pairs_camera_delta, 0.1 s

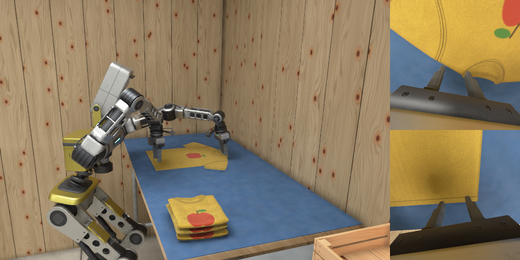R -199 147 1677, -1 97 25, 45 22 -86, 48. L 167 122 1804, 18 93 31, -31 -24 92, 48. Base. Camera 611, 1 -97 -25

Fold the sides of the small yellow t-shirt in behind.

R: position x=-6 y=+8 z=+8 rotation rx=-0.1 ry=+6.3 rz=+1.6 | L: position x=+1 y=+7 z=+2 | base forward=+0 left=+0 turn_left=+0.0
